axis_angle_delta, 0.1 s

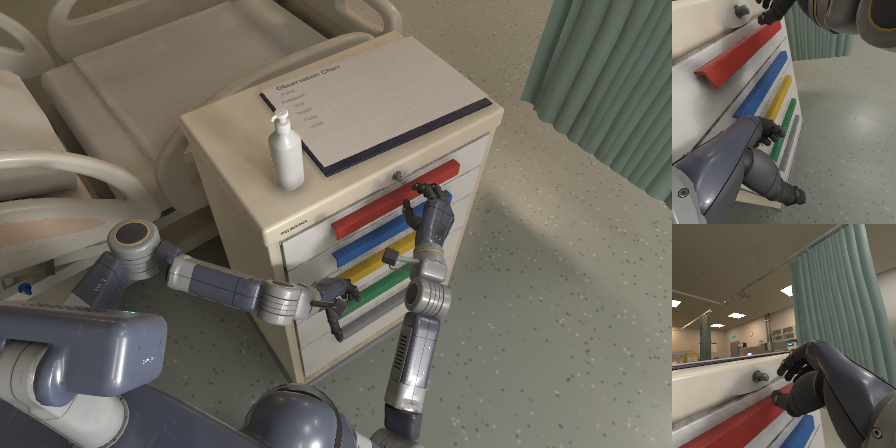R 634 -325 371, 82 46 -33, 55 -48 69, 22, tips 15 29 124, 22 66 125, 4 66 125, -12 66 122, -27 68 109. L 415 -222 208, -7 -36 -93, -99 16 2, 84, tips 14 3 125, 21 -96 125, 4 -97 125, -12 -97 122, -28 -97 106. Camera -81 -311 1165, 61 13 -78, 19 -98 -2

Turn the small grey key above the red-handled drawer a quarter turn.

right position: 0.2 0.1 0.9; rotation: 0.13 -0.71 -0.69 0.8; gripper: 2.2; thumb: 0.0 0.0 0.0; index: -0.1 0.0 0.1; middle: 0.0 0.0 -0.1; ring: 0.0 0.0 0.0; little: 0.0 0.0 0.0
left position: 0.0 0.0 0.0; gripper: 8.4; thumb: 0.0 -0.1 0.0; index: 0.0 0.0 0.1; middle: 0.0 0.0 0.0; ring: 0.0 0.0 0.0; little: 0.0 0.0 0.0
